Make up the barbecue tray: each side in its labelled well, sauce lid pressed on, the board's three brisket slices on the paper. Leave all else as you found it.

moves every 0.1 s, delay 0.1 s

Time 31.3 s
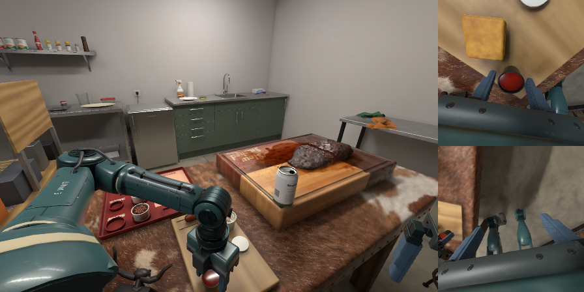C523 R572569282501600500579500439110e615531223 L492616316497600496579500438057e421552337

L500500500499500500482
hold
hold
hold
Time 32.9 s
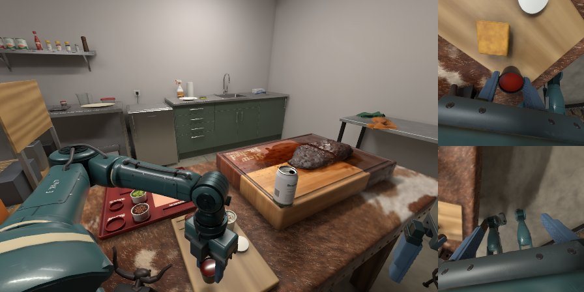C523 R572569282501600500579500439110e615531223 L490604319497600496579500439044e417548335

L473485538500498500500
L467495544500497500500
L465499544
L463500541500498500500
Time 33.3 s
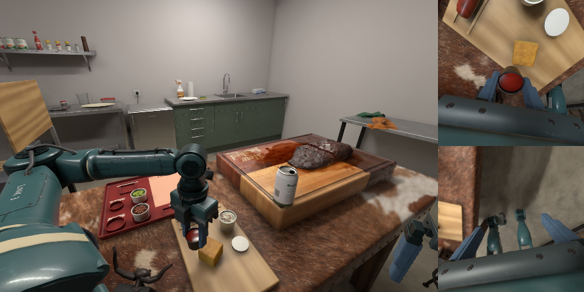C523 R572569282501600500579500439110e615531223 L479600334497600496581499441044e407547329

L460500538500497500500
L456500535
L455500533501498501500
L453500530500497501500
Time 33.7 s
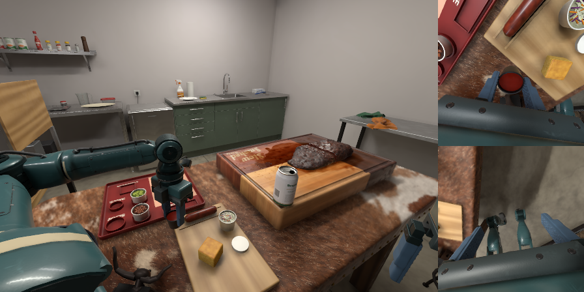C523 R572569282501600500579500439110e615531223 L462600350498600495583499444044e397548320

L452500529500497500500
L452500527501498500500
Re500499500 L452500526501498501500e490503486
L451500526500497501500e493504489
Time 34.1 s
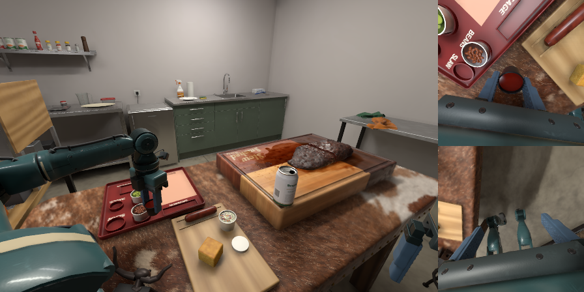C523 R572569282501600500579500439110e615531223 L443600362498600495585500447044e390547312

L452500526500497500500
L451501526
L451500526501498500500
L451500527501497500500
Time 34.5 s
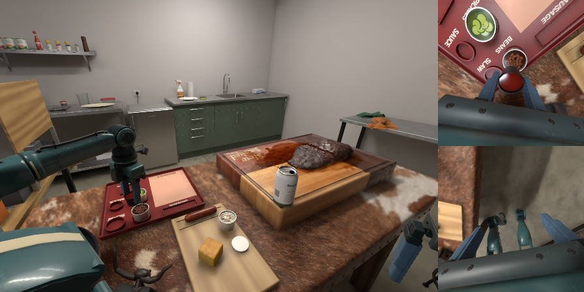C523 R572569282501600500579500439110e615531223 L422600373498600495586499449044e388548309

L452501526501497501500
L454507525501498501500
L459513523501498501500
L473518515
